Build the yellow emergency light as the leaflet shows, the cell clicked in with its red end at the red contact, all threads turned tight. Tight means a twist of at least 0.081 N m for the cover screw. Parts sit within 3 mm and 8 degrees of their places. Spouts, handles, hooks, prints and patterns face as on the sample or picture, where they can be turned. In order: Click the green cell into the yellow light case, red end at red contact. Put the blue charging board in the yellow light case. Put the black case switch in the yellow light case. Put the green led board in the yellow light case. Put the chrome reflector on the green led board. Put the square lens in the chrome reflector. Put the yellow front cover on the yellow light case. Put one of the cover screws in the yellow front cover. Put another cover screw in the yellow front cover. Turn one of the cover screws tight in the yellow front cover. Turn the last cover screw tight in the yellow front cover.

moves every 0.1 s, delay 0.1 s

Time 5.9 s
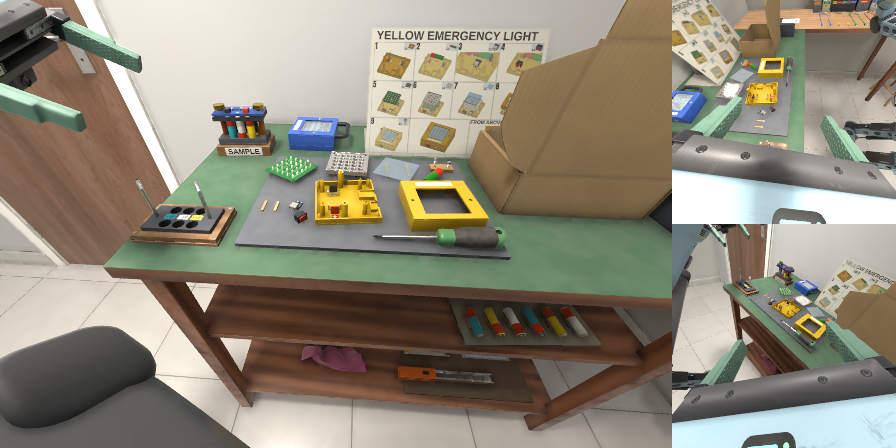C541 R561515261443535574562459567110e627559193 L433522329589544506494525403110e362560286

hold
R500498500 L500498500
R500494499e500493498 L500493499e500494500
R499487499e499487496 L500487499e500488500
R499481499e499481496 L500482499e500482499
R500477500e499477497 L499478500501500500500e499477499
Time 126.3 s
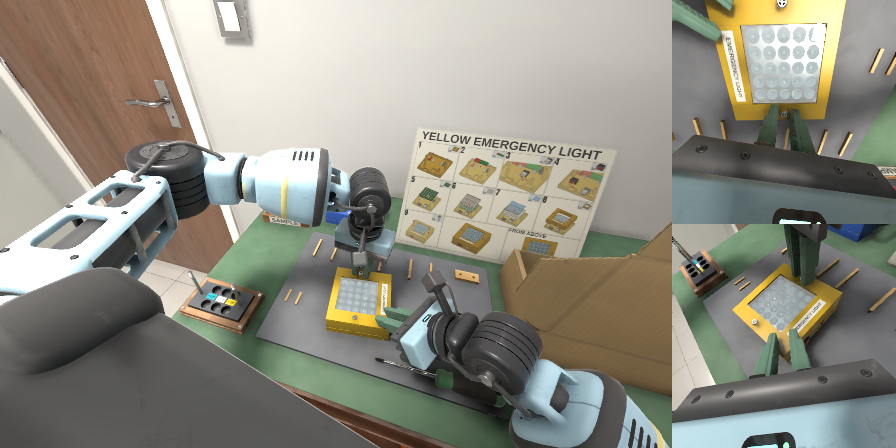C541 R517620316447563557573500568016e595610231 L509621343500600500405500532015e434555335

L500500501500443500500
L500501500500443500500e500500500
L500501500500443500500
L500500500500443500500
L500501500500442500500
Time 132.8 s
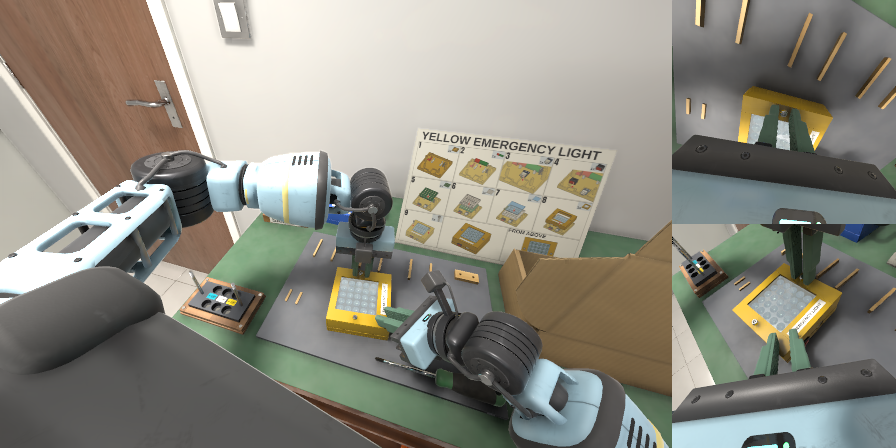C541 R517620316447563557573500568016e595610231 L510621343500600500600500498016e434559335

L500501500500441500500
L500500500500454500500
L500500500500477500500
L500500501500507500493
L500500501500537500500
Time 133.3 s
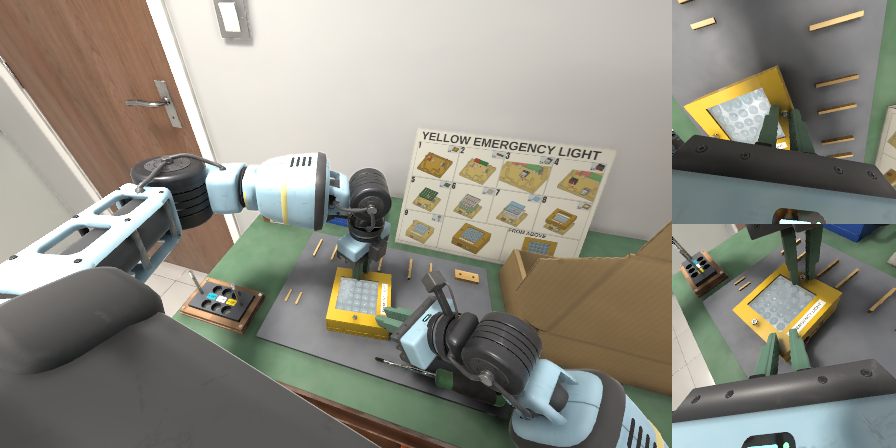C541 R517620316447563557573500568016e595610231 L509622343500600500567500574016e433560335

L500500501500554501486
L500500500500558501500
L500500500500558501500
L500500500500558500500e501495501
L500500500500552501500
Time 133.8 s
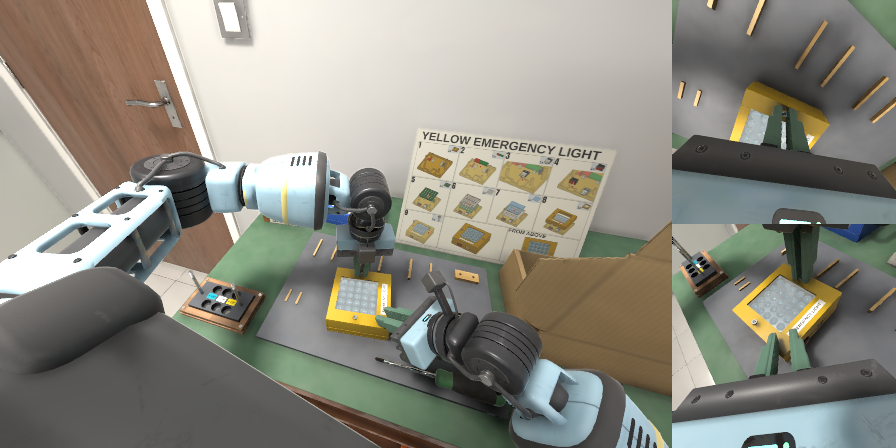C541 R517620316447563557573500568016e595610231 L509622343500600500600500494007e433560335

L500500500500488500500
hold
hold
hold
hold
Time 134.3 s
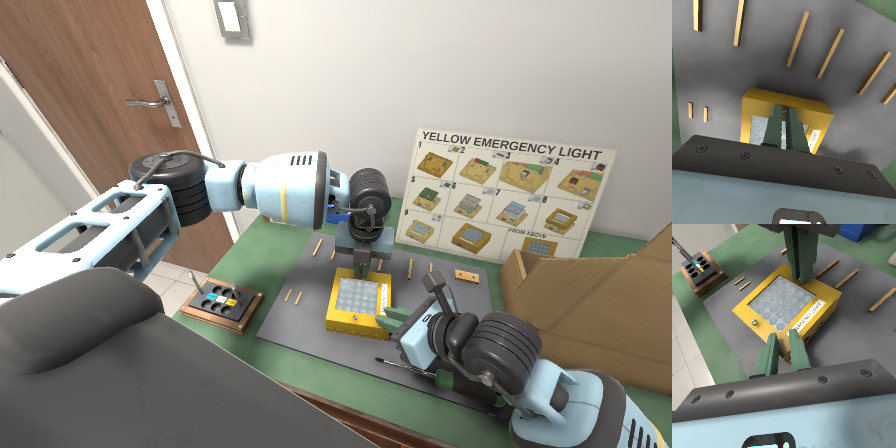C541 R517620316447563557573500568016e595610231 L509621343500600501599500483007e433559335

L501500500499513500500
L501500500499526500500
L501500500499531500500
L501500500499530500500
L500500500500495500500
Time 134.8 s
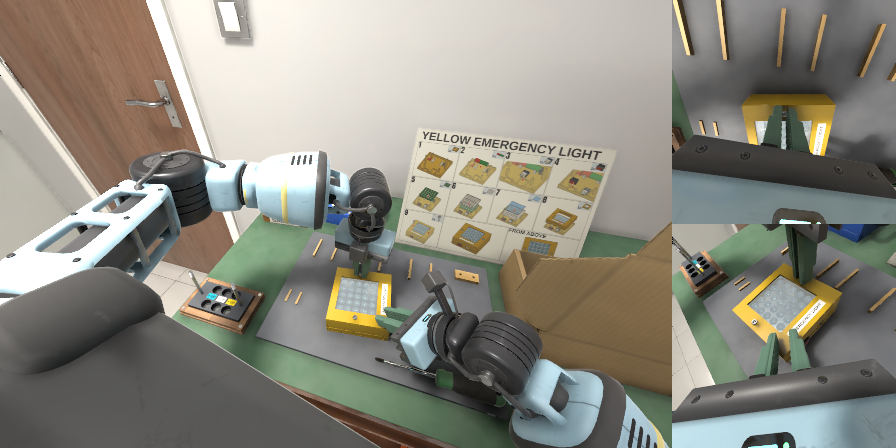C541 R517620316447563557573500568016e595610231 L509621343500600500590500456007e433559335

hold
hold
hold
hold
L501500501500499500510
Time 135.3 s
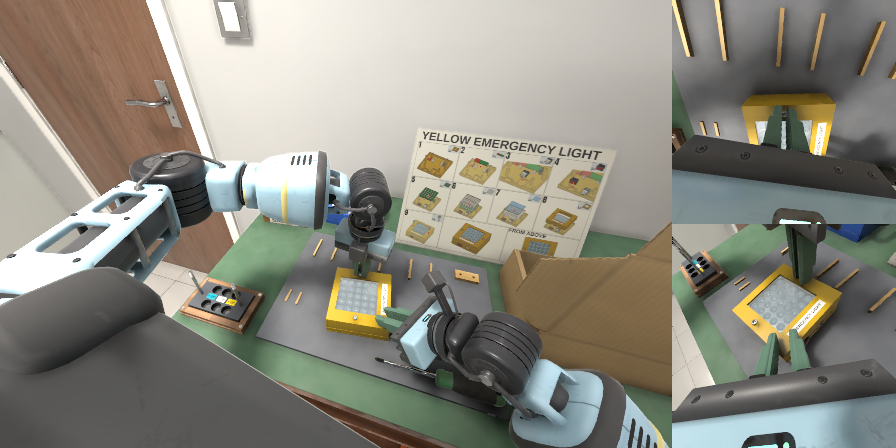C541 R517620316447563557573500568016e595610231 L509621343500600500591500459007e433559335

L501499500500500500508
hold
hold
L500501501
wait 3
L499497501501501500500
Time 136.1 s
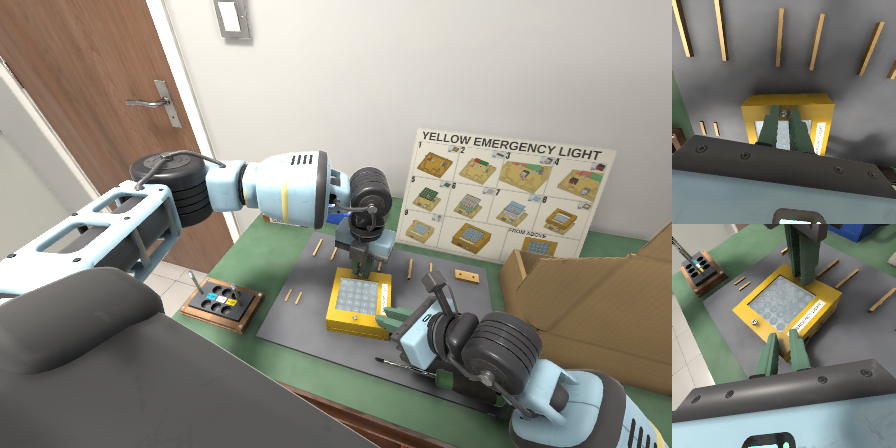C541 R517620316447563557573500568016e595610231 L510621343500600500591500459015e433559335

R500506499 L497494501502502499500
R499504499498499498500 L494491502505507497500
R498500500497498497500 L491492503509512494500
R495496500494495494500 L486493504513517491500
R490493500491491491500 L483496503515522488500
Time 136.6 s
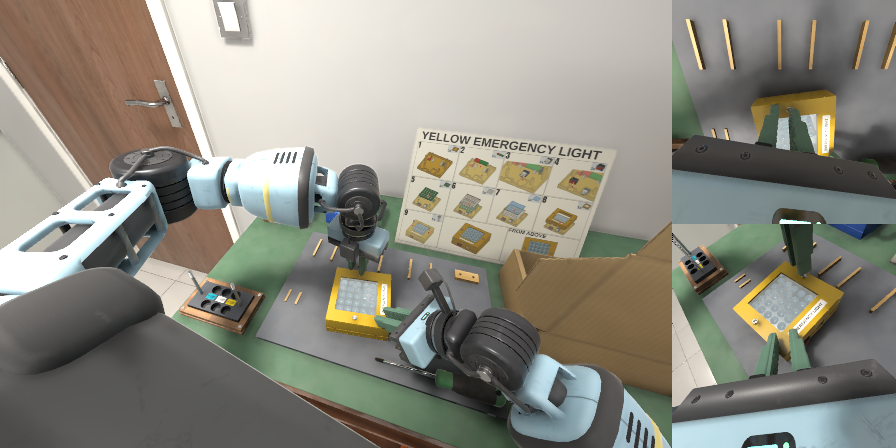C541 R516620315448566554572500570016e595609232 L506618344507599510585499448015e428557334

R485492499487486485500 L481497503516525485500
R482494499484482480500 L481499502516526483500
R481495499484479477500 L481499501515526482500e440502475
R482497499485478476500 L481499499512526481500
R486497499490478478500 L483498498509524481500
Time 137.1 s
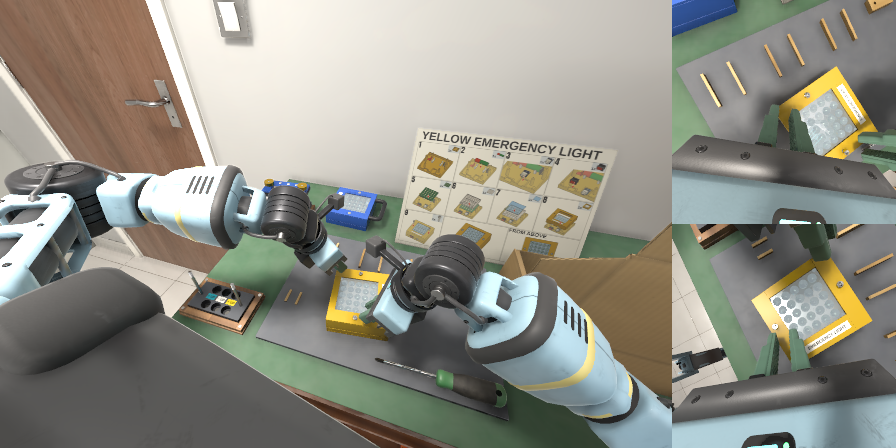C541 R508617315464591520546499589016e587593255 L497616344545586526552499414015e399558325

R490497499494477483500 L484498497507522482500
R494499499495478488500 L487499496505519484500e471494477
R496500500497479492500 L490498498504515487500
R498501500499479495500 L492498499503512489500
R499501500500478496500 L492500499502511491500
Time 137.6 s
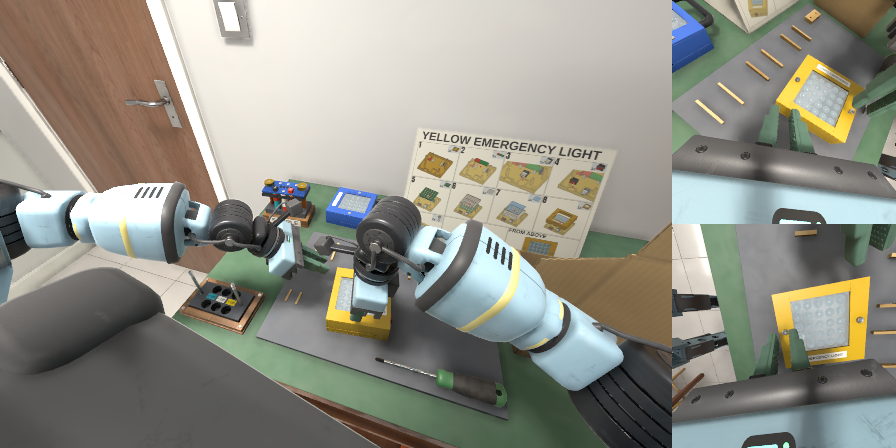C541 R504616315485599501507500600016e573579269 L489615343574566514519499402015e380557312

R499500500500473497500 L493499499502510492500
R500501499500466497500 L494499498501508493500
R500502499501462497500 L497500499500505495500
R500502500502462497500e494494503
R500501501502462498500
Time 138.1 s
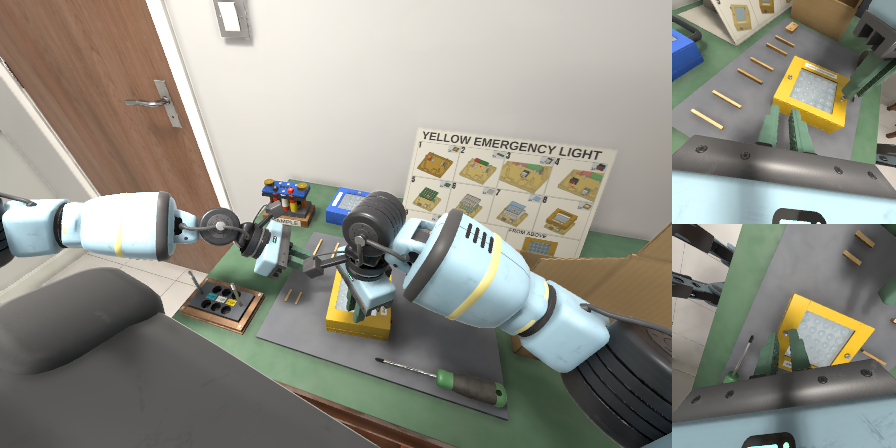C541 R504617315493600495450500587016e570573272 L486614343583556504506499400015e376558308

R500501500502461498500
R500501500502461498500 L500500499
R500501501502461498500
R500501501503462499500
R500502501503462500500
